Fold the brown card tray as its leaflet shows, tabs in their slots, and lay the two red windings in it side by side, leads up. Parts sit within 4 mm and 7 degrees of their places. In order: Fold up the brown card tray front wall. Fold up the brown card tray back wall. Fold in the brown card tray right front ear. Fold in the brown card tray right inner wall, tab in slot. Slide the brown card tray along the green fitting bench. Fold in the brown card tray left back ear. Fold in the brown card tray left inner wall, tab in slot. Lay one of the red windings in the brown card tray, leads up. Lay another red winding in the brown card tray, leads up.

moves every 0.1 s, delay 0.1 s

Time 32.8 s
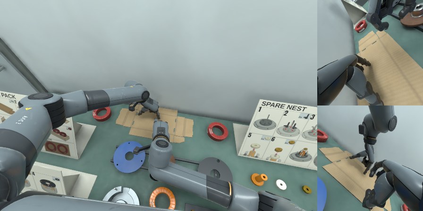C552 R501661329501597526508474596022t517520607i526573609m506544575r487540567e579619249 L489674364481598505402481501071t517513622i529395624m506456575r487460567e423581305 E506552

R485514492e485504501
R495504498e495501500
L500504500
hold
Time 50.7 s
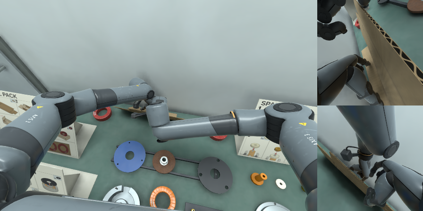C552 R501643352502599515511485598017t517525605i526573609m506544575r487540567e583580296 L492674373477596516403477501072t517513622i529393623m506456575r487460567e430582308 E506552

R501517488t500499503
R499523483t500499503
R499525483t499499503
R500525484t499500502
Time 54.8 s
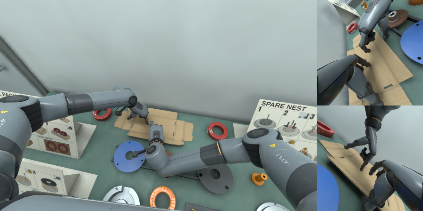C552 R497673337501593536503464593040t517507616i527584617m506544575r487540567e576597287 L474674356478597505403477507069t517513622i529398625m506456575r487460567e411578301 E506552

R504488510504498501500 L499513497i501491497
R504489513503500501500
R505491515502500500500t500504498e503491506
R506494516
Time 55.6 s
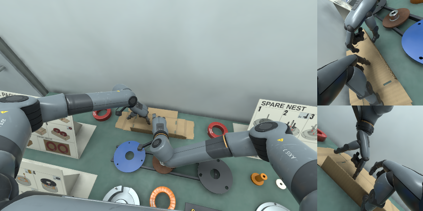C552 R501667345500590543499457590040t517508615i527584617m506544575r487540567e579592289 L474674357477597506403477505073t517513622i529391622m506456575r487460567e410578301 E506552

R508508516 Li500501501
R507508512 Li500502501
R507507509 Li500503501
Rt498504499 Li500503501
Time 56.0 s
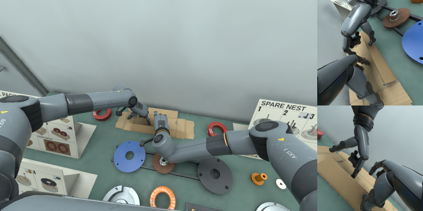C552 R502669350500591542500458591038t519509615i527584617m506544575r487540567e579592289 L474674357477597506403477505073t517513622i529391622m506456575r487460567e411578301 E506552

Rt497503500 Li500504502
hold
Rt496502500 Li499505502
R505504503t496502500
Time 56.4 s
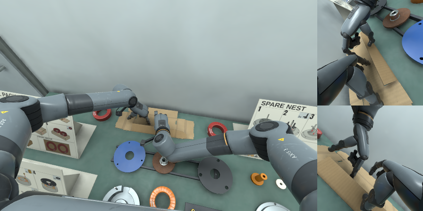C552 R503669350499591542500458591038t519510615i527584617m506544575r487540567e579592289 L474674357477597506403477505072t517513622i529392623m506456575r487460567e410579301 E506552

R505502498497499499500t496501501 L497513494i500505502
R504499492494497499500e509491503 L496513492
R502497487492497499500e510489503 L496513490
R501496487491498499500t499500501e509491502 L495513489
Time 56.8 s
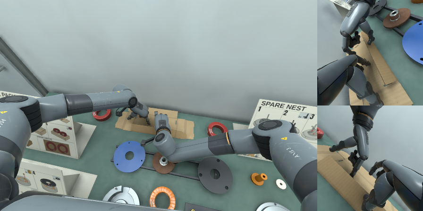C552 R503668348499592539498461592038t516510615i527584617m506544575r487540567e581590290 L474674356477597506403477505071t517513622i529393623m506456575r487460567e410578300 E506552

R504491496488500499500t500501500e510486505 L495513489i499505502
R510486508484500499500e512478508 L495513490
R518490520482500499500t501501500e513474508 Li499506502
R524500528482500499500t501500500e509476508 Li499507502
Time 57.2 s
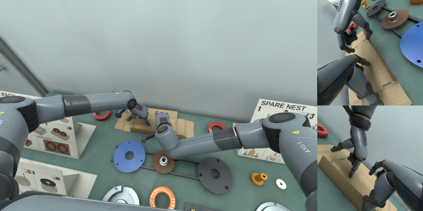C552 R505663346499597522496478597039t515509616i527584617m506544575r487540567e585584292 L474674354477597506403477505072t517513622i529393623m506456575r487460567e408578300 E506552

R525506534483500499500t502499500
R523510538486500499500
R517514539491500499500 Li499508503
R510517537e481503507
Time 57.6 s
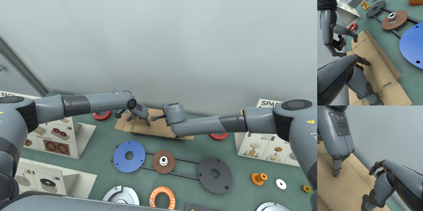C552 R515665358500600498496502600039t517509616i527584617m506544575r487540567e586576295 L474674353478597506403477505072t517513622i529393623m506456575r487460567e408578299 E506552

R504512524
R501505510 Li499509503
hold
R501501501500501500500
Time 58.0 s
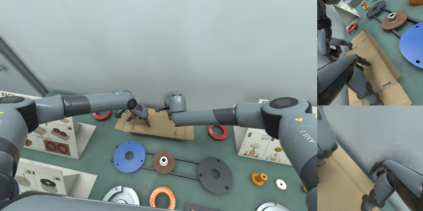C552 R517669368500600495496505600038t517509616i527584617m506544575r487540567e581577297 L474674353478597506403477505071t517513622i529393623m506456575r487460567e408578299 E506552

Li499509503
L494513495
R500502501500499500500 L494513493
R501503501500498500500 L493513491
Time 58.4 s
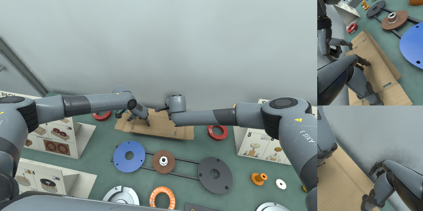C552 R517669368500600495496505600038t517509616i527584617m506544575r487540567e581577297 L474674353478597506403477505071t517513622i529394624m506456575r487460567e408578299 E506552

R501505500 L493513490
R500508500 L493513490
R499512501
R499514501
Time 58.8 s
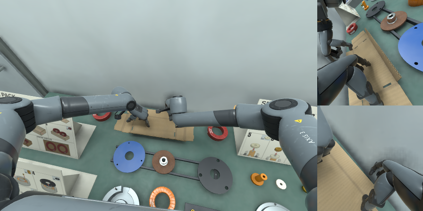C552 R518671368500600495495505600039t517509616i527584617m506544575r487540567e581578296 L474674352477597506403477505070t517513622i529395624m506456575r487460567e407578299 E506552

R499513501 L495514496
R499510500 L495515499
R499506496 L495515500
R498502491 L495515501
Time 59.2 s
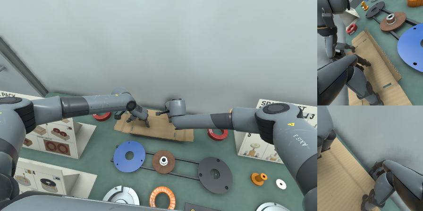C552 R518676368500600495495505600039t517509616i527584617m506544575r487540567e579581296 L474674352478597506403478506070t517513622i529396624m506456575r487460567e407578299 E506552

R498497491
R499493493e508492501 L495514501
R498491494i500497500
R498491493
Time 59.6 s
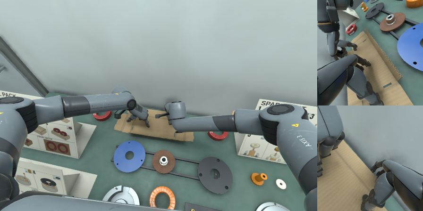C552 R517675364500600495495505600040t517509616i527587617m506544575r487540567e581580296 L474674352478597505403478507070t517513622i529396624m506456575r487460567e408578300 E506552

R498491491i500495500 Li499506502
R498492490
R497494488i500493499 L495514500
R496496487i499491498
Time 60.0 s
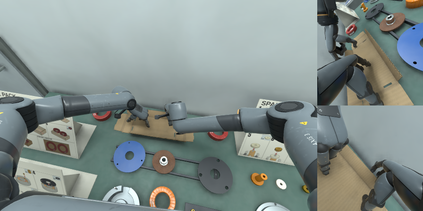C552 R517671360501600495495505600041t517509616i528589618m506544575r487540567e585578295 L474674352478597505403478507070t517513622i529396624m506456575r487460567e408578299 E506552

R497498486i499489498
R497500486i499489498
R497503486i499489498
R497505486i499488499e503501498 Li499505502
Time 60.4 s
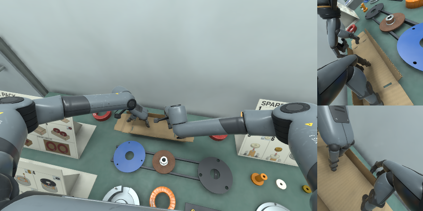C552 R516669354501600495495505600041t517509616i528588617m506544575r487540567e587578294 L474674352478597505403478508070t517513622i529396624m506456575r487460567e408578299 E506552

R497507488i499488499
R497508490i499488499
R498510491i499488499
R498509493i499488499 Li500504501
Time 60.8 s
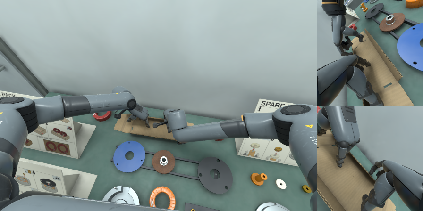C552 R515671350501600496495504600040t517509616i527586617m506544575r487540567e588579293 L474674352478597505403478508070t517513622i529396624m506456575r487460567e408578300 E506552

R499508495i499488499
R499508496i499487499
Li500502500
hold
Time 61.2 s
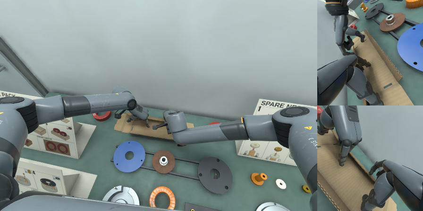C552 R515672349500600497495503600040t517509616i527586617m506544575r487540567e588580293 L474674352478597505403478507069t517513622i529397624m506456575r487460567e408578300 E506552

Ri499486499 Li500501500
Li500500499
R499507497t500502497i499490499 Li500499499
R500503503t500507492i500496500 Li500498499
R501498510497500500500t500507497 Li500497498
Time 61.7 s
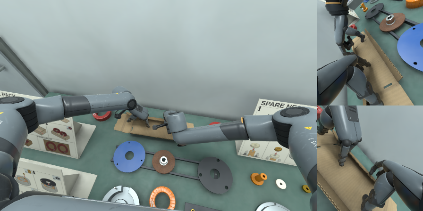C552 R515672349500600497495503600039t517509615i527586617m506544575r487540567e588580293 L474674352478597505403478507070t517513622i529397624m506456575r487460567e408578300 E506552

R502496517t500502503i500493500m500500499r500500499 Li500497498
R503495520m500500498r500500498 Li500497498
R504490513501497500500t500500501i500493497m500500497r500500497e503489503 L496512501i500497498
R506483502503494500500t500502498 L496510501i500497498
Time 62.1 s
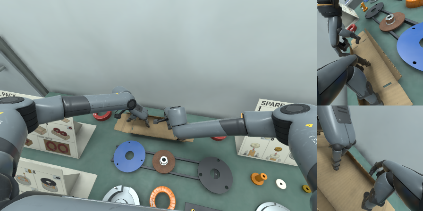C552 R516669354500600495496505600032t517514614i527581617m506544574r487540566e587578294 L474674352478597505403477507071t517513622i529395624m506456575r487460567e408578300 E506552

R508486483506493501500m500500498r500501498 L493509502i500497498
R508494466508492502500 L490509504i500497498
R507498458509492502500t500501499i500499499m500500499e528506477 L487508506
R506500458510492502500t500499495i500501495m500500504r500499504e525506477 L485508508i500501500
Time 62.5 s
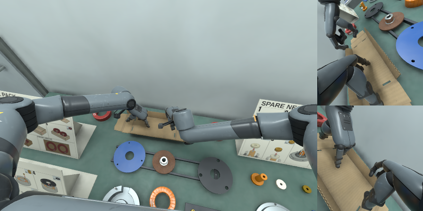C552 R518664347499600504486496599028t517516613i527576614m506544571r487541563e596576289 L472674352477597505403477507073t517513622i529390622m506456575r487460567e408578299 E506552

R506508466509491502500t500500495i500500495 L485508509i500503501
R507517475508489502500t500500497i500500497 L486508507i500505501
R507523487506489502500t500503499i500497500 L489507505i499506502
R507526496504491502500t500504499i500496499m500500499r500500499 L492507503i499507502
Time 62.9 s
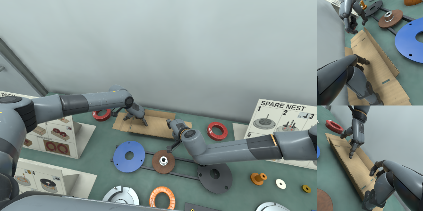C552 R521666333495598518472482594027t518516608i527576609m506544575r487540567e605579280 L469674355476597505403476507074t517513622i530388621m506456575r487460567e407578299 E506552

R504519500502494502500t500510498i499490497m500500497r500500497 L494508502i499507502
Rt499500500i500499500m500499500r500501500 Li499507502
Rt500499500m500500501r500500501 Li499507502
Rt500496501m500500502 Li499507502
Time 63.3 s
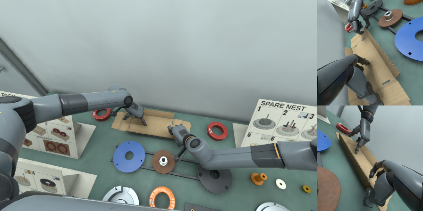C552 R523674331491597521464477590017t517523607i526569607m506544573r487540565e606583275 L468674355476597505403476507073t517513622i530390622m506456575r487460567e407577299 E506552

Li499507502
R500501501 Li499508502
R502503502 L494509501i499508502
R505508504500499500500e499500501 L494512501i499508502
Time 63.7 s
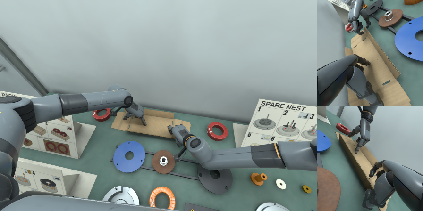C552 R523673331491597521464477591022t517519608i526573609m506544575r487540567e607583275 L468674355476597505403476507073t517513622i529391622m506456575r487460567e407577299 E506552

R506509507500498499500e500499501 L494513501
R506504510499496499500e501497501
R504499512499495500500e502494502
R502497515500494500500e501493504
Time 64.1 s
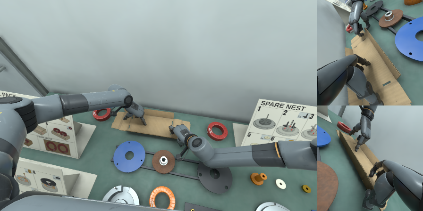C552 R526676333491597521461478589022t517519608i526573609m506544575r487540567e607583276 L468674356477597505403477507072t517513622i529392623m506456575r487460567e407578300 E506552

R500496517500493500500
R498496518500493500500
R494496517500493500500t500501500
R491497517499493500500
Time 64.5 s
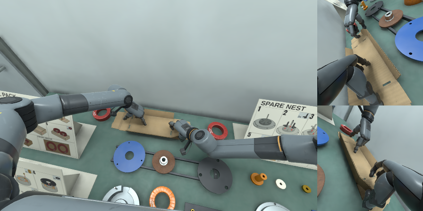C552 R526674339489597520453477585023t518519608i526573609m506544575r487540567e607580278 L468674356478597505403477507072t517513622i529393623m506456575r487460567e407578299 E506552

R488497515499493500500
R485498513500493500500t499501500
R484499510500493500500
R483500507500492500500
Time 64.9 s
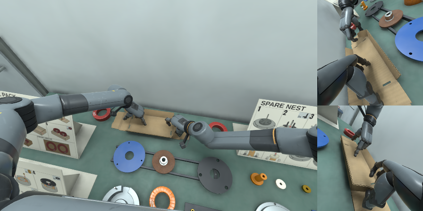C552 R521672345487597519444477580023t517519608i526573609m506544575r487540567e603580281 L468674356478597505403477507072t517513622i529393623m506456575r487460567e407578299 E506552

R484500505500492500500
R485501502499493500500
R487502501499493500500t501501499
R490502500500493500500
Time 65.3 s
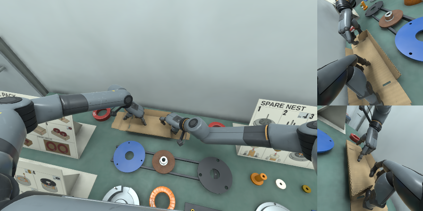C552 R515672346485597517435477573022t516519608i526573609m506544575r487540567e600581284 L468674356478597505403477507072t517513622i529393623m506456575r487460567e407578299 E506552

R494502500500494500500 Li499506501
hold
R503496502499498500500
R511485501499494500500
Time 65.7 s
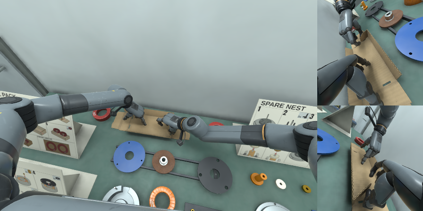C552 R512672345484597516429477567022t517520607i526573609m506544575r487540567e599583284 L468674356478597505403477507072t517513622i529393623m506456575r487460567e407578299 E506552

R518480502499490500500 L494507500500498506500
R523484504499486500500 L497495498500495506500
R526491505499483499500 L501484496501492505500i500504501
R527497504499483498500t500499501e507507488 L507476495501489503500i500498499e489484499
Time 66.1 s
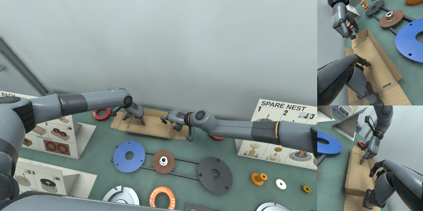C552 R519665345482598513421478557022t517520607i526573609m506544575r487540567e605578280 L468673354475597503403475504069t517513622i529399625m506456575r487460567e406577298 E506552

R526500503499483498500 L511478492500488501500i501494498
R527502503499483498500 L514488492500486499500i501493498
R526502505499483498500 L516497493500485498500
R525502506498483498500 L516500494500485498500
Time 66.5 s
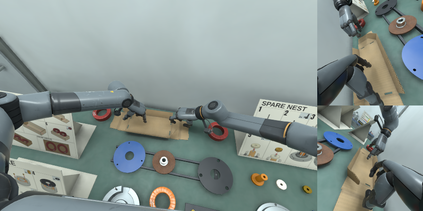C552 R531664346483598507408482534022t517519608i526573609m506544575r487540567e608580276 L472665351474596499404474486069t517513622i529399625m506456575r487460567e402572297 E506552

R520501505498486498500 L516500494500485497500
R511501502 L516500493499485497500
L516500492499485497500
R500500499500500500500 L516499492500485497500
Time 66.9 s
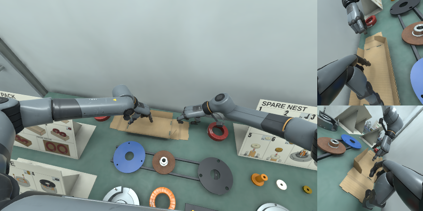C552 R540664347484599503403484517022t517519608i526573609m506544575r487540567e606580278 L479665348478597493409477465071t517513622i529395624m506456575r487460567e402575295 E506552

L512500494500487498500
L506500497
hold
L500500500
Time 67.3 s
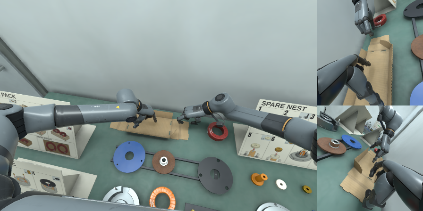C552 R540664347484599503403484516022t517519608i526573609m506544575r487540567e606580278 L484665346482598489416479450071t517513622i529395624m506456575r487460567e403579294 E506552

hold
hold
R500500499
R500499498
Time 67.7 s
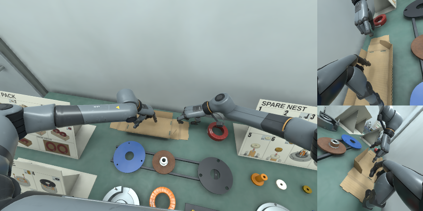C552 R540664347484599503403484517022t517519608i526573609m506544575r487540567e606580278 L484664346482598489416479450071t517513622i529395624m506456575r487460567e403579294 E506552

hold
hold
R505511497500500499500 L500501497500493500500
R509521496500500498500 L501501495500486500500
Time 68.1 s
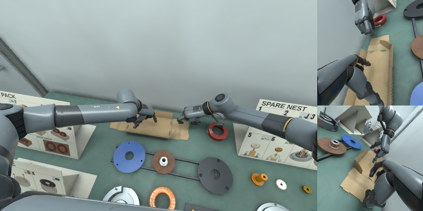C552 R540665347484599503403484517022t517519608i526573609m506544575r487540567e606580278 L484665346482598489416479449071t517513622i529395624m506456575r487460567e403579294 E506552

R508525497 L501502493500484500500
R505523499 L501501493501484500500
R501515499 L501502493501484500500e498509492
L501504493500484500500
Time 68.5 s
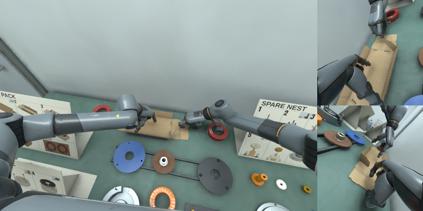C552 R543675346486599502402486517022t517519608i526573609m506544575r487540567e603585277 L485665343485598485431479430071t517513622i529395624m506456575r487460567e401583290 E506552

R500500500 L501510493500486500500
L501516495500488500500
L501520496500492500500
L501521498500496500500
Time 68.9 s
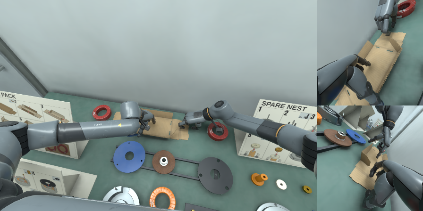C552 R543675346486599502402486517022t517519608i526573609m506544575r487540567e603586277 L485670340489598483447479418071t517513622i529395624m506456575r487460567e402589287 E506552

L501519500
L500515499
L498514497
hold
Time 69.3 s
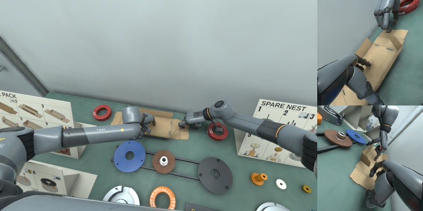C552 R543675346486599503402486517022t517519608i526573609m506544575r487540567e603586278 L486675341491598485448482416070t517513622i529396624m506456575r487460567e404593286 E506552

hold
R502502503
L499512499i500498499
hold
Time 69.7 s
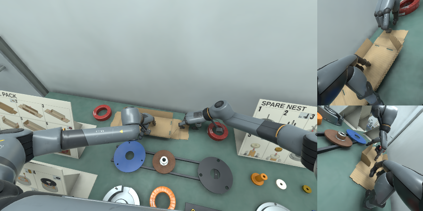C552 R543675346486599503402486517022t517519608i526573609m506544575r487540567e603586278 L486675341492599486448484416070t517513622i529396624m506456575r487460567e404593285 E506552

R501501503 Li500497499
R501502505
Li501495498
hold
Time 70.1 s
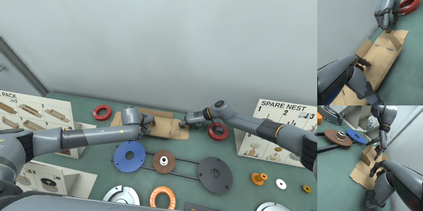C552 R543675347486599503402486517022t517519608i526573609m506544575r487540567e603586278 L486675342492599486448484416070t517513622i529396624m506456575r487460567e404593285 E506552

hold
L499511499i501495498
R500502503 Li501494498
R500506503
R499509503 Li501493498
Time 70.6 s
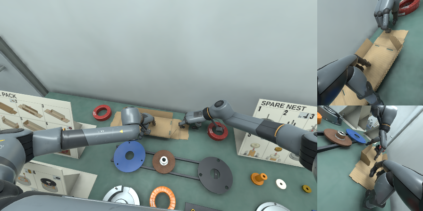C552 R543675347486599503402486517022t517519608i526573609m506544575r487540567e603586278 L486675341492599486448484416070t517513622i529396624m506456575r487460567e404593285 E506552

R499511503
R499511503500500501500
R499508503
R497505503
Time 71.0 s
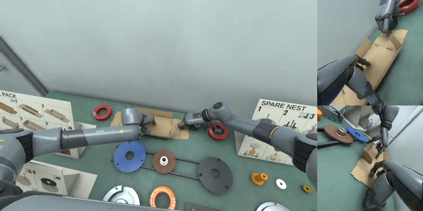C552 R543679347485599503403485517022t517519608i526573609m506544575r487540567e600589279 L486675341492599486448484416071t517513622i529395624m506456575r487460567e404593285 E506552

R495504504
R493504504
R492504504
R492504503
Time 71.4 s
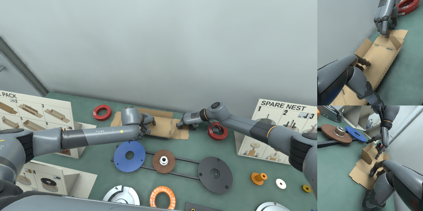C552 R540679348486599503402485517022t517519607i526573609m506544575r487540567e599590280 L486675341492599486448484416071t517513622i529395624m506456575r487460567e404593285 E506552

R494504502
R495504502t499501500
hold
Rt499502499
Rt499503499
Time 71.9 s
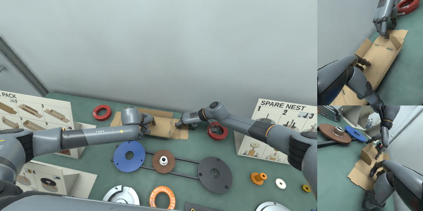C552 R539679349486599503402486517024t518518608i526573609m506544575r487540567e598589280 L486675342492599486448484416071t517513622i529395624m506456575r487460567e404593285 E506552

R495503502 L500511499
R495501502499500500500 L501511499
R494499503t499504499
R493496503 L501511499
R493494503
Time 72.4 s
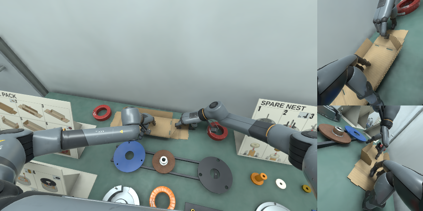C552 R539679348487599503402487517025t517517608i526573609m506544575r487540567e598589280 L486675341492599486448484416070t517513622i529395624m506456575r487460567e404593285 E506552

R493493503t500506498
R492493503500499502500
R492493503t500507497
R491493503500499503500t500508497
